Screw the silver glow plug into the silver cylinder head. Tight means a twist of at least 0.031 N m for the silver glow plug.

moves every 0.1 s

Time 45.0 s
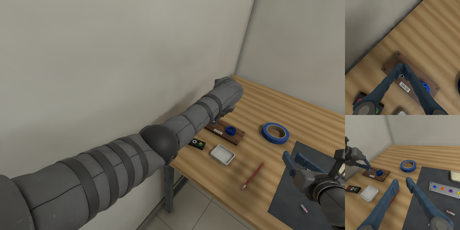C543 R599625336517547587598500480022e645552236 L551648406505590544599500488000e492584315

L502502500500521500500
L504502499500543500500e467523505
L504502498500559499500
L504501497500563499500
L504501497500558499500
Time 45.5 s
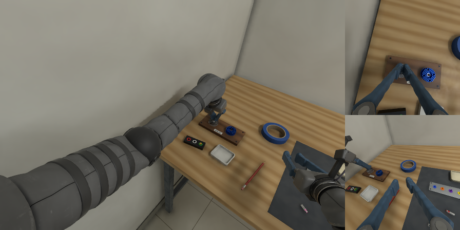C543 R599625336517547587598500480022e645552236 L553648405531590531571500430000e482590318

L503500496501552499500
L503500496501544499500
L502500497501530500500
hold
hold
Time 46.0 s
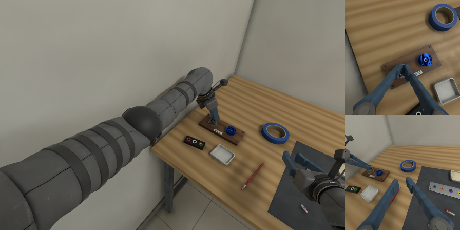C543 R599625336517547586598500480022e645552236 L553648404542590514530500405000e482579325

hold
hold
hold
L500500500
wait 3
L500500500500500500510
L500500500500500500506
hold
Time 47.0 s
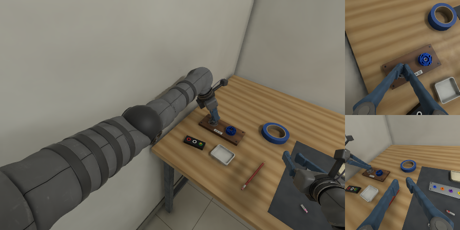C543 R599625336517547587598500480022e645552236 L553648404542590513529500404003e482578325

hold
L500499501499493502500
L499499502496477507500
L499499503494461509500
L499498504495450509500
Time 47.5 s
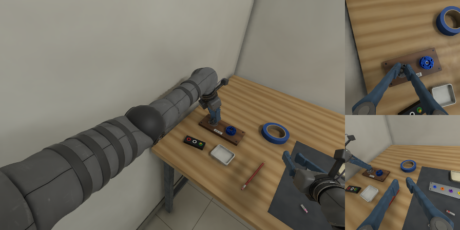C543 R599625336517547587598500480022e645552236 L553648404534592518549499413012e485577324

L496499504497445506500
L496499503499443502500
L495500503503443499500
L495501502508444498500
L496502501511451498488
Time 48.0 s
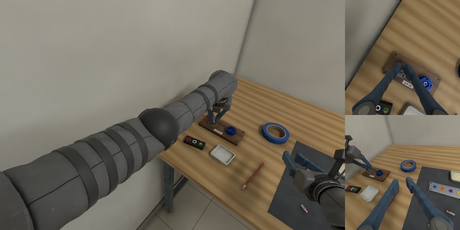C543 R599625336517547587598500480022e645552236 L552648406509593535597500476012e493576320

L498501500509468499500
hold
hold
hold
hold
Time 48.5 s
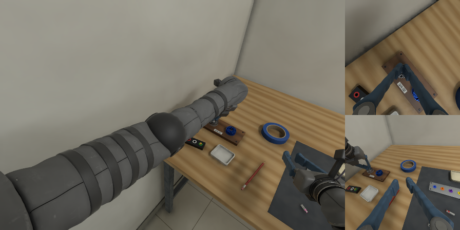C543 R599625336517547587598500480022e645552236 L551648406498590543600500504000e496577317

L501501500498507500500
L502501500493525501500
L504502499490544502500
L505502498491556502500
L505501497495562501500
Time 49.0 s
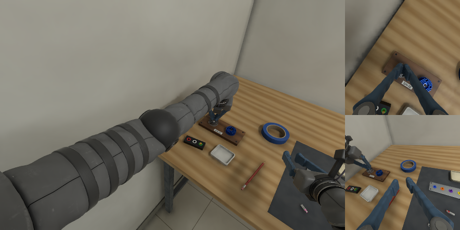C543 R599625336517547587598500480022e645552236 L552649406512594532593500464000e492576320

L505500497501563498500
L504499496505562494500e474507511
L503498496507555492510
L502498497505537493506
hold
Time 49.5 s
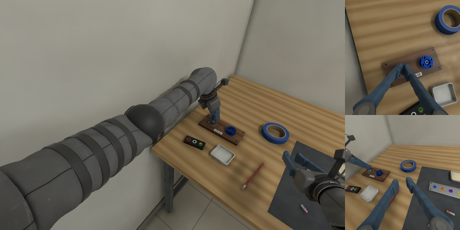C543 R599625336517547587598500480022e645552236 L553648404539591515536499407000e483577325

L501499499
hold
hold
L500500501500494502500
L499500502497476505500
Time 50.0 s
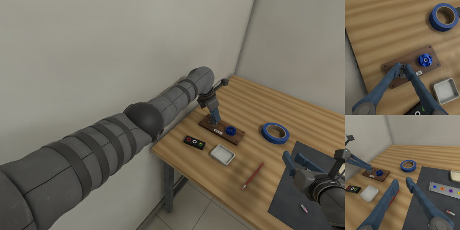C543 R599625336517547587598500480022e645552236 L554648404540590514533500406012e483576325

L498500503495457509500
L497500504495442507500
L496499504497435504500
L494500503502434501500
L495501503508435499500
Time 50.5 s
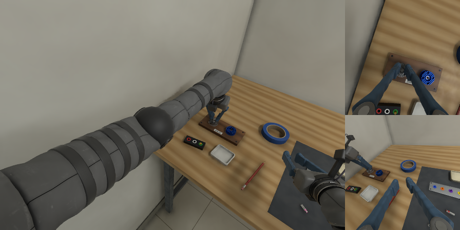C543 R599625336517547587598500480022e645552236 L552648405515594530590500456012e490576321

L496501502511445498488
L498500501509465498500
L498500500
hold
hold
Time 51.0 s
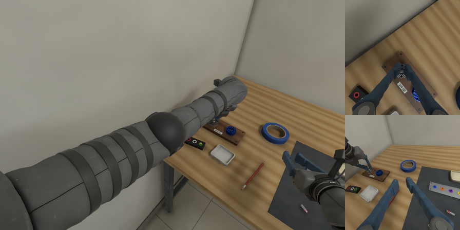C543 R599625336517547587598500480022e645552236 L551649406499590543600500504003e496577317

L500500500
hold
hold
L501501500497509501500
L503502500493527501500
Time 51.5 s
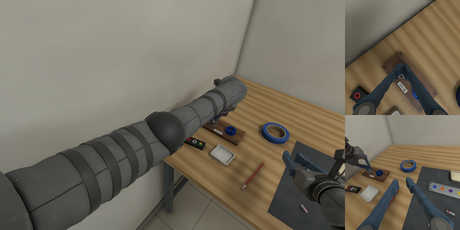C543 R599625336517547587598500480022e645552236 L551648406500591542600501498000e495576317

L504502499490545502500
L505502498492557502500
L505501497496562501500
L505500497501563498500
L504499496505562493500
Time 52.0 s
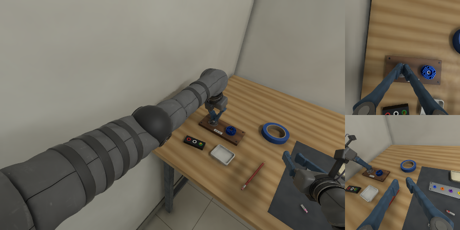C543 R599625336517547587598500480022e645552236 L553649405527594523566499425000e488576322

L503498496506554491500
L502498497505535493500
hold
hold
hold
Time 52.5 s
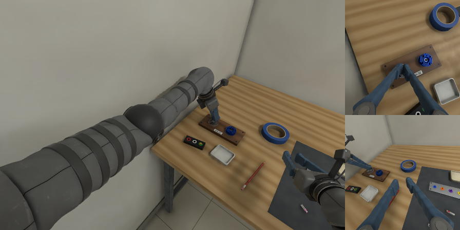C543 R599625336517547587598500480022e645552236 L553648404541590514531500405000e483577325

L501499500
hold
hold
L501499500500500500510
L501499500500500500506
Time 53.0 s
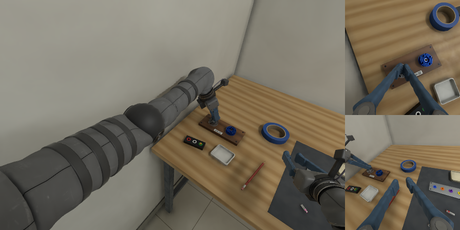C543 R599625336517547587598500480022e645552236 L553648404541590514531500405000e484576325

hold
hold
hold
hold
L499501500500499500500
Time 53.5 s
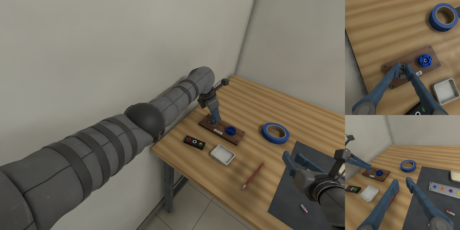C543 R599625336517547587598500480022e645552236 L554648404541590514531500405012e484576325

L498501501498484504500
L497501503495463508500
L498499503494446508500
L497499504496437505500
L495500503500435502500
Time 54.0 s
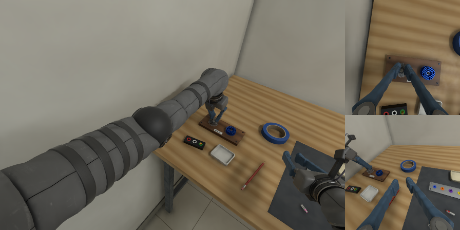C543 R599625336517547587598500480022e645552236 L553648405520594527581499441012e488577322

L495501503506435499500
L495501502510439498488
L497501501510457498500
L498500501506477499500
hold
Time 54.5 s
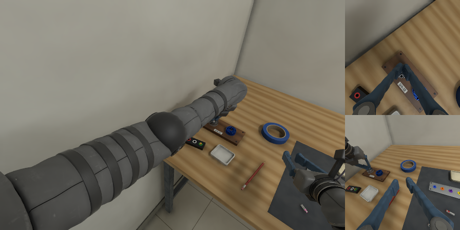C543 R599625336517547587598500480022e645552236 L551648406499590543600500503001e496576317

hold
hold
L500501500500503500500
L502501500496519501500
L504502499491538501500
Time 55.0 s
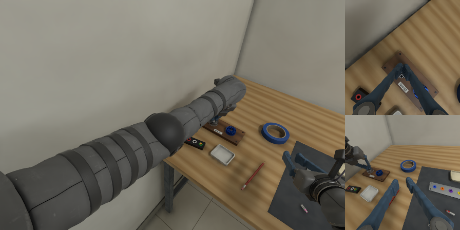C543 R599625336517547587598500480022e645552236 L551649406503591540600501492000e495577317

L505502499490553502500
L505502498494561502500e480494516
L505501497499563500500
L504500496504563495500
L504499496506560491510
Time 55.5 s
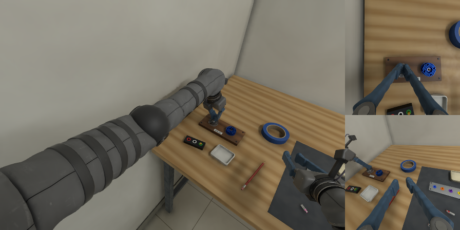C543 R599625336517547587598500480022e645552236 L553649405530593521558499418000e487576323

L503498497505543492506
L502499498503524495500
L501499499
hold
hold
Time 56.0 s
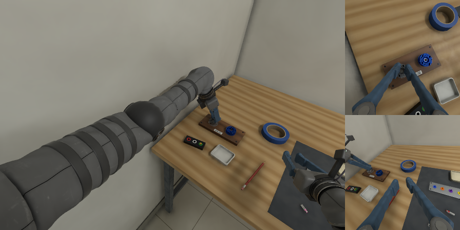C543 R599625336517547587598500480022e645552236 L554648404541590513531500405012e484575325

L500500500500497501500
L499500502498481504500
L498500503495461508500
L498499503495446508500
L496499504496437505500
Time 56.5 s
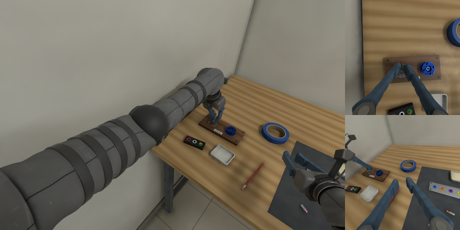C543 R599625336517547587598500480022e645552236 L553648405526594523569499428012e486576323

L495500504501434502500
L494501503507434499500
L496501501511440498488
L497501500509459498500
hold
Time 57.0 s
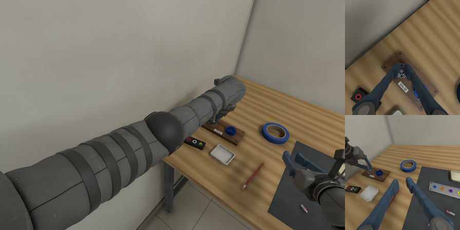C543 R599625336517547586598500480022e645552236 L551649406500591542600500500005e495577318

L499500501
hold
hold
L500501500499504500500
L502501500495521501500
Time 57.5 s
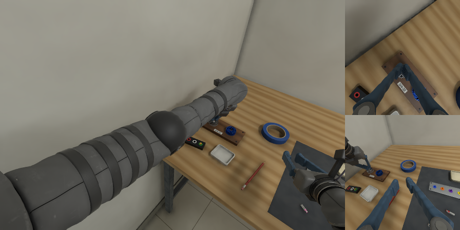C543 R599625336517547587598500480022e645552236 L551649406500591542600500501000e496576317

L504502500491540502500
L505502499491554502500
L505501498494561501500
L505501497499563499500
L504500496504563495500
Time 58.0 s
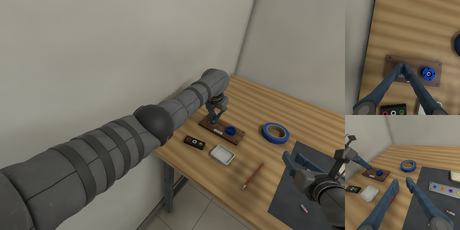C543 R599625336517547587598500480022e645552236 L553649405525594523570499429000e489575322

L504499496507559491510
L503498497506541492506
L502499498503522495500
hold
L500499501500499500500
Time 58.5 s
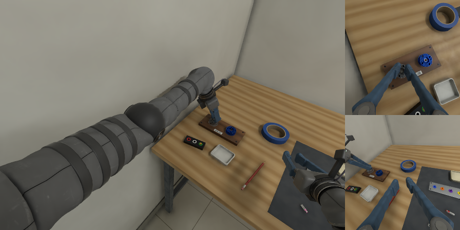C543 R599625336517547587598500480022e645552236 L554648404541590513531500405012e484576325

L499500502498480504500
L498500503495460509500
L497500503494444508500
L496498504496436505500
L494500503501434501500
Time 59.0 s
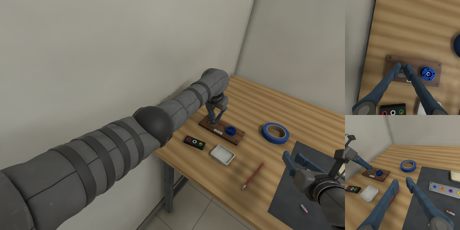C543 R599625336517547587598500480022e645552236 L552648405519594527583499444012e489576322

L495501503507435499500
L496502502511442498488
L497501501509461499500
L499499500506480499500
L499499500
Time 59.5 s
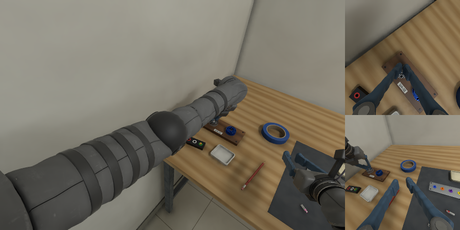C543 R599625336517547587598500480022e645552236 L551648406499590543600500503001e496576317

hold
hold
L501501500498506500500
L502502499494524501500
L504502499490542502500
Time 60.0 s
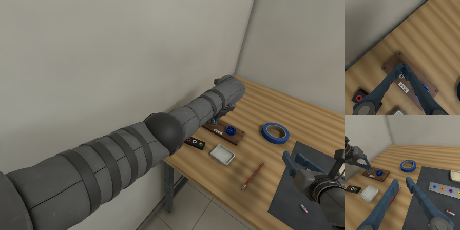C543 R599625336517547587598500480022e645552236 L551649406504592540599500489000e495577318

L505502498491555502500
L505502497495561502500
L504501496500563499500e477501513
L504500496504561495500
L503499496506557492500
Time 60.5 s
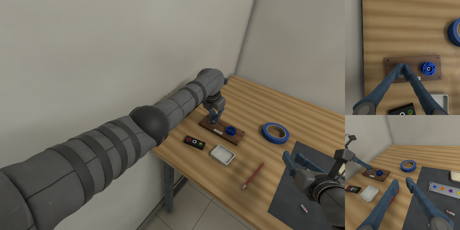C543 R599625336517547587598500480022e645552236 L553649405531593520555499417000e486577323

L502499497505540492500
L501499498
hold
hold
hold
hold
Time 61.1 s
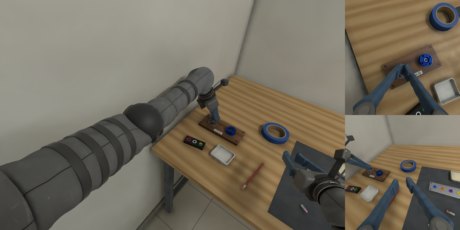C543 R599625336517547587598500480022e645552236 L554648404541590514531500405000e483577325

L500499500500500500510
L500499500500500500506
hold
hold
L500500501498489503500
L499500502496469507500
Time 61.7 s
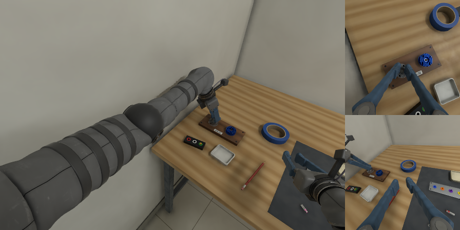C543 R599625336517547587598500480022e645552236 L553648404540591514534500406012e483577325

L498499503494451509500
L497500504495439507500
L495500504499435503500
L495501503505434500500
L495501502510436498488
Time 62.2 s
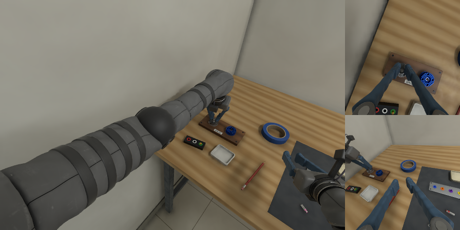C543 R599625336517547586598500480022e645552236 L552649405513594532592501461012e491576321

L496501502510451498500
L498500501507471498500
hold
L500501500501497500500
L501501500497513501500
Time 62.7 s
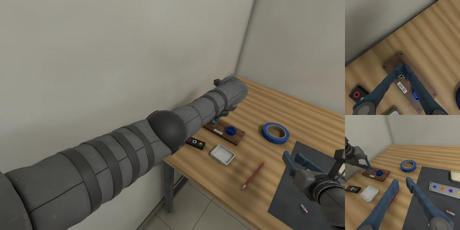C543 R599625336517547587598500480022e645552236 L551649406498590543600500504000e496575317

L503502499492533501500
L504502499490550501500
L505502498493559501500
L505501497497563501500
L505500496502563497500
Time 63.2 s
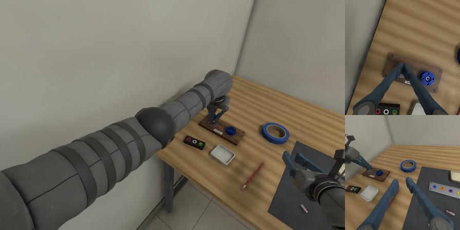C543 R599625336517547587598500480022e645552236 L553649405520594527581500441000e489576322

L504499496506562493510
L503499496506548491506
L502499498504529494500
hold
hold
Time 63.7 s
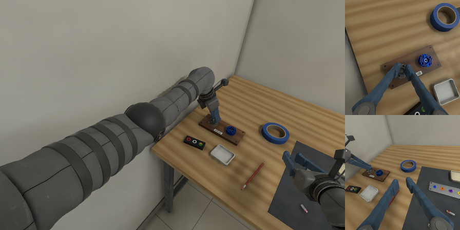C543 R599625336517547587598500480022e645552236 L554649404541590513532500405016e484575325

hold
hold
L499500501499487503500
L498500502496467507500
L497500503495449508500
